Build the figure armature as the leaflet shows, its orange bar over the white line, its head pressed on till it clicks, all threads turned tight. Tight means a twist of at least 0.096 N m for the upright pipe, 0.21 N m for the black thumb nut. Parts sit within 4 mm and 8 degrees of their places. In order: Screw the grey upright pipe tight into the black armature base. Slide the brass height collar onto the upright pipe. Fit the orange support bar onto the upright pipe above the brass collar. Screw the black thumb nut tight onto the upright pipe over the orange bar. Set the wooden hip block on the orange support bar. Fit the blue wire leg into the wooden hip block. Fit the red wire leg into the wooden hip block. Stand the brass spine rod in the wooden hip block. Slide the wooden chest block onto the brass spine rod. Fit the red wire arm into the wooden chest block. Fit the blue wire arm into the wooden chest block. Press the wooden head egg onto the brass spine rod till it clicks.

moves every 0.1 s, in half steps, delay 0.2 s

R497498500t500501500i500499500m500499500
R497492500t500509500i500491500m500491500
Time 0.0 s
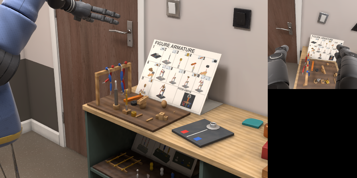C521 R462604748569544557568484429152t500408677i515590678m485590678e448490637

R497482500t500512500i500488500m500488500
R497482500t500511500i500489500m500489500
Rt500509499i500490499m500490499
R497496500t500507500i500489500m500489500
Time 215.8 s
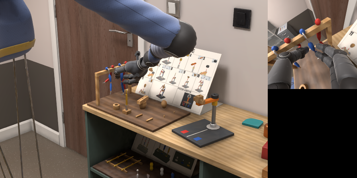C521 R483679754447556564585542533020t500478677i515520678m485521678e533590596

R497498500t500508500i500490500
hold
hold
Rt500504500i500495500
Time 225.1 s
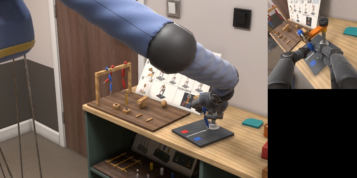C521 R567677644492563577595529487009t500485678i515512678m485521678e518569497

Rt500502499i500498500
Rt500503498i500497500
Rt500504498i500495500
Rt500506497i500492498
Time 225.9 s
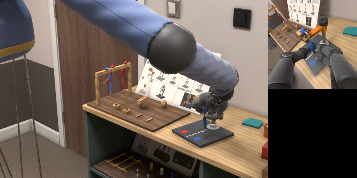C521 R567677644492563577595529487009t500486676i515513680m485521678e518570498

Rt500501500i500497498
Rt500502500i500495497
Rt500503500i500494496
Rt500505499i500491495
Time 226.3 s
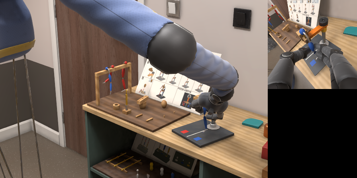C521 R567677644492563577595529487010t500485677i515513679m485521678e518570498

Rt500507498i500490495
R499498499500498503500t500508497i500489496
R500500497
R500500497
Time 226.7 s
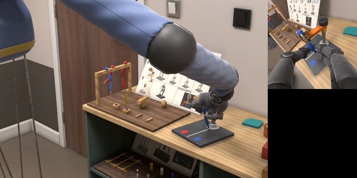C521 R567677644491563577595529487010t500484678i515512677m485521678e518570498

R499500499
R496500501
R496500501
R496500501
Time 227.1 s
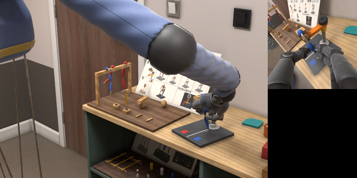C521 R567678644490563577595530488009t500485677i515512678m485521678e518570498

hold
R499500501
R500500500
R497500497
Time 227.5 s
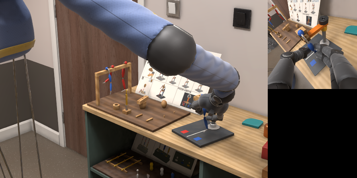C521 R567678644490562577595530488009t500485677i515512678m485521678e518571499

R496498496t500501499i500500501
R496498499t500496501
Ri500506503
R497498500
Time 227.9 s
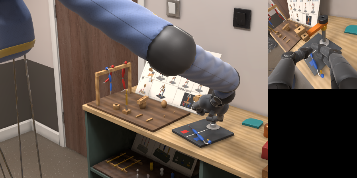C521 R567679644490563577595530488004t500488676i515508677m485521678e517572499

R497498500
hold
hold
hold
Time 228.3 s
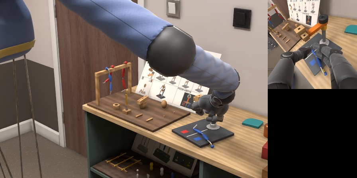C521 R567680644490563577595530488007t500486676i515510678m485521678e517572499

hold
hold
R500500500500490503500
R503504500499480507500
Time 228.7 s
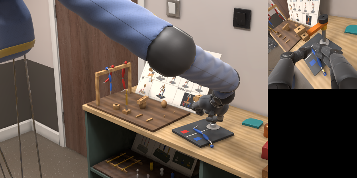C521 R567680644490563577595530488007t500486676i515510678m485521678e517572499

R506504500500476508500
R503504500500476508500
R501502499500482506500
R500500500499488504500
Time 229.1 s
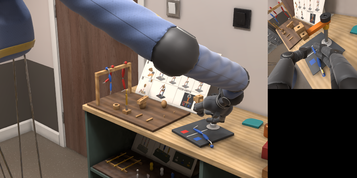C521 R568681644477561576594534500007t500486676i515510678m485521678e520574504

R499498499499492501500
hold
hold
hold
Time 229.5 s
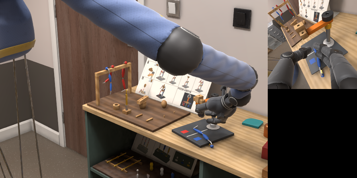C521 R568681644470561573593536508007t500486676i515510678m485521678e524575510

Rt500494500i500508500m500497500
Rt500491500i500511500m500499500
Rm500501500
R497494497m500501500
R499492496m500501500
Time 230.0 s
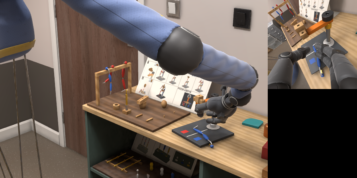C521 R568682644470561573593537508018t500479677i515519678m485520678e524575511

R500490492501498499500
R504484484501496496500
R508478474501494493500
R509476473505488483500
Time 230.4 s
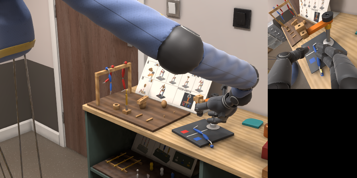C521 R569681643469561573593536509021t500477677i515521678m485521678e524574510

R505482477508478472500
R504488487511468460500
R500496494510460452500
R499500499512456447500
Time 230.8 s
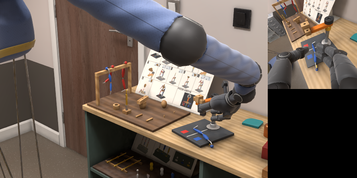C521 R571677638470563572595521521021t500477677i515521678m485521678e525568507

R496502499512456447500
R496502499512454447500
R496502499510454446500
R497502500512452447500
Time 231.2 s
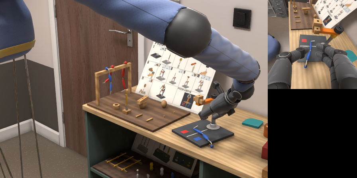C521 R571678638472567569585484550021t500477677i515521678m485521678e528563508

R496504499510450449500
R497502500509450450500
R497502500509450450500
R496502499508450452500
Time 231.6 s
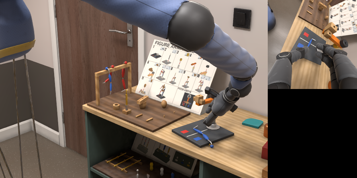C521 R571680637475572565550452572021t500477677i515521678m485521678e529559509

R497502500508448452500
R497502500508448452500
R497504500506448453500
R496504499505446455500
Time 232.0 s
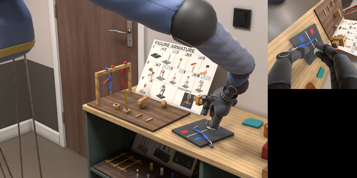C521 R571681638478577560495437578021t500477677i515521678m485521678e531556510

R496502501506444456500
R494504500506444456500
R494502500505444457500
R497502500505442457500
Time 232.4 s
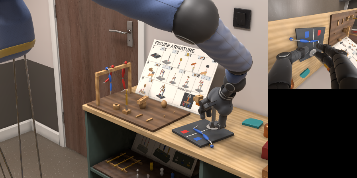C521 R571683637480580556452442566021t500477677i515521678m485521678e532555511

R497504500503442459500e509496517
R497510503502448463500
R496512504502456469500
R493520504502468477500
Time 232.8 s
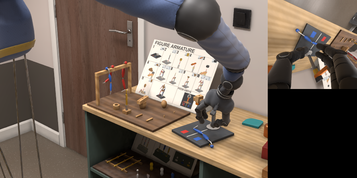C521 R571684637483584551415461536021t500477677i515521678m485521678e534554513

R494520503501478484500
R496518504
R499512504
R496506501500500500500
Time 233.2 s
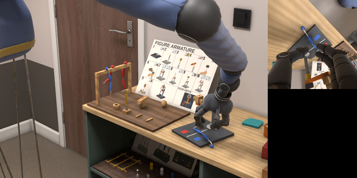C521 R570689638484586549405474516021t500477677i515521678m485521678e535555516

hold
hold
hold
hold
R496518504
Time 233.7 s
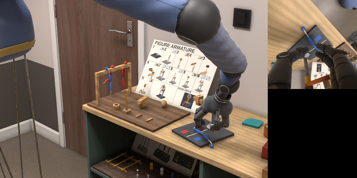C521 R570691639484586549405474515021t500477677i515521678m485521678e535557517

R495538509499500501500
R495544511
R497532509500500500500
R496520504
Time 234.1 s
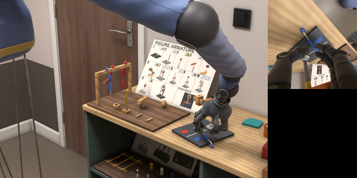C521 R570697640483586549405473515021t500477677i515521678m485521678e534562520

R496508501
R493506502
hold
Rt500498502
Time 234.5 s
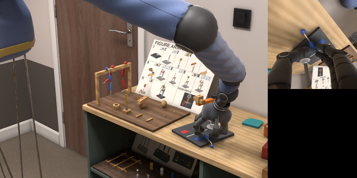C521 R570699641484586549405473515019t500479676i515521678m485521678e534564521

Rt500497502
hold
R492502500t500495502
R492498500
Rt500495502
hold
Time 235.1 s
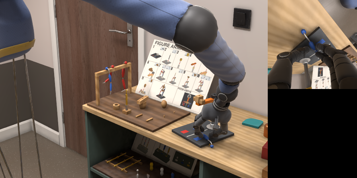C521 R570699641484586549405474516020t500478676i515521678m485521678e534564521

Rt500496502
hold
R496500501t500502500i500493500
Rt500511500
Rt500514499
Rt500513500
Rt500509499
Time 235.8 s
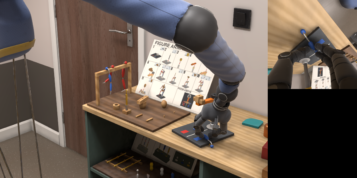C521 R570699641484586549405473516012t500484677i515516678m485521678e534564521

Rt500502500
Rt500494499i500497499
Rt500491498i500496498
Rt500491497i500495497
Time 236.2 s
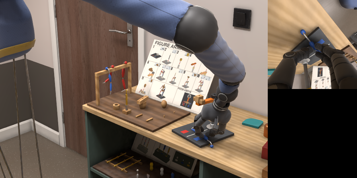C521 R569699641483586549405473515005t500491677i515516679m485521678e534564521

Rt500492499
Rt500498501i500501500
Rt500502502i500502502
Rt500505502i500503502
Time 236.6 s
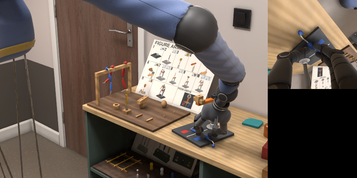C521 R569700641483586549405473515013t500481675i515511676m485521678e534564521

Rt500507502
Rt500506502
hold
Rt500499500
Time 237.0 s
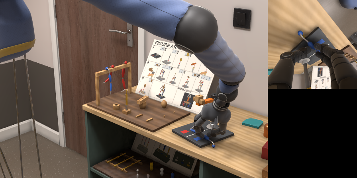C521 R569699641483586549405473515009t500486677i515514678m485521678e534564521

Rt500495499
Rt500491497i500498499
R501496493500494500500t500491497
R507496484500486500500t500491497i500499500
R508496480500480500500t500496499
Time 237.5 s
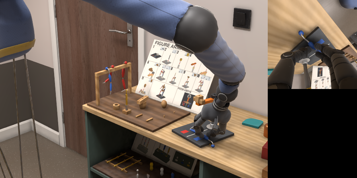C521 R569699641483586549405473515010t500485677i515515678m485521678e534564521

R508496480500480500500t500503502
R508496480500480500500t500507503
R508498480500480500500t500506502
R508498480500480500500t500507501
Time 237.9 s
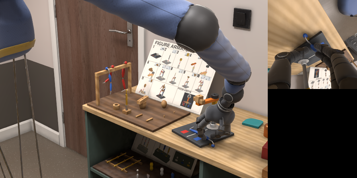C521 R571699638478586547404473504017t500478675i515514678m485521678e535563523

R507498481500480500500t500505501i500501500
R505496486497484500500
R501496490497490500500t500499500
R500496494t500497499
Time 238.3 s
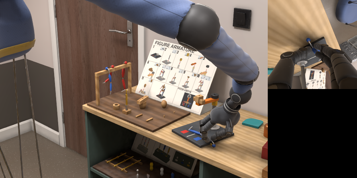C521 R573700633471585544404473490008t500487677i515514678m485521678e536563526

R499496496500498500500t500496499
hold
hold
hold
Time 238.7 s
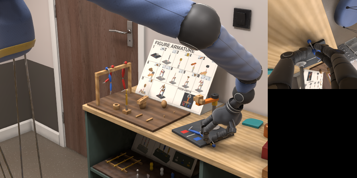C521 R574699632469586541405473485010t500485676i515515678m485521678e537563528

R497502500t500496500i500504500m500498500
R499506499t500492500i500507500m500501500
R499508499
R497504500
R496500501
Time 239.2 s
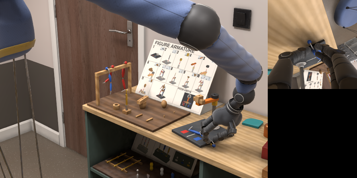C521 R574701632469586541405472485018t500479676i515519678m485521678e537564529

hold
Ri500501500
hold
Rt500511500m500505500
Rt500514499i500489500
Ri500490501
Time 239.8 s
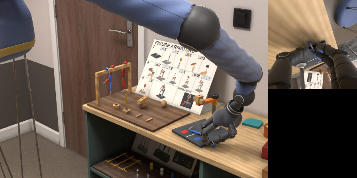C521 R574701632469586541405472485023t500476676i515521678m485522678e537565529

hold
Rt500507499
Rt500508498
Rt500509498
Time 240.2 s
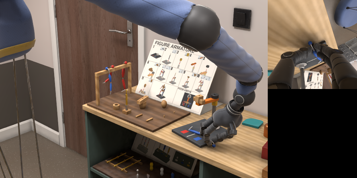C521 R574701632469586541405473486008t500489676i515512679m485527678e537565529

Rt500507497
Rt500502498
Rt500498499
Rt500493500
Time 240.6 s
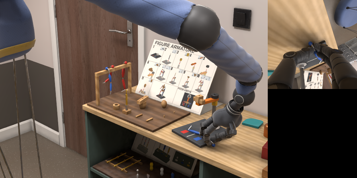C521 R574701632469586541405473485003t500495675i515513679m485527678e537565529

Rt500490501
Rt500489502
Rt500498502
Rt500505501i500499500
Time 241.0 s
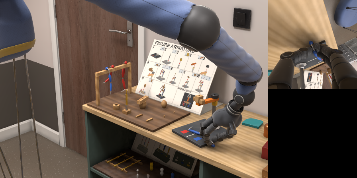C521 R574701632469586541405472485010t500487675i515512679m485527678e537565529

R499498499i500498500
R503498491t500509499i500497500
R505496483t500510497
R508496477t500506498i500497500
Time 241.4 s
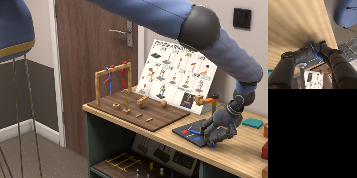C521 R574702631469586541405473485006t500490676i515510679m485527678e537565529

R509496476t500503497i500497499
R511496477t500499498
R511496477t500495498
R509496479t500493500
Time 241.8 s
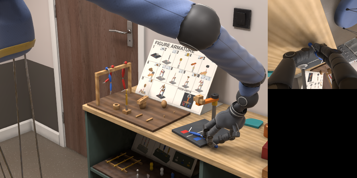C521 R576701627469586541405472485002t500494675i515511680m485527678e537564528

R508496480t500492502
R507496484t500495503i500498500
R503496489t500501502
R500496494t500504500
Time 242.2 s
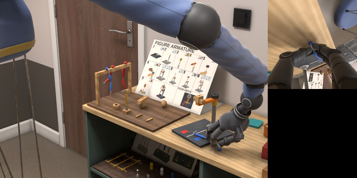C521 R579701623469585541405472485010t500485675i515508679m485527678e537563526

Rt500505500
Rt500504500i500499500
Rt500505499i500498500
Rt500506498
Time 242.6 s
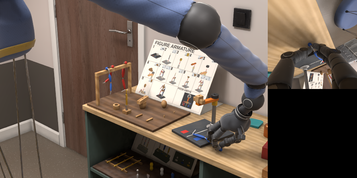C521 R579701622469586541405472485006t500489676i515508679m485527678e537562526

Rt500506497
Rt500505497
Rt500503497
R499496499t500501498
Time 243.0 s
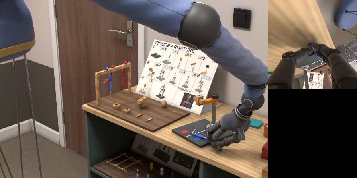C521 R579701622469586541405472485003t500492675i515509680m485527678e537562526

R501496496
R503498491
R504498490
R503496491
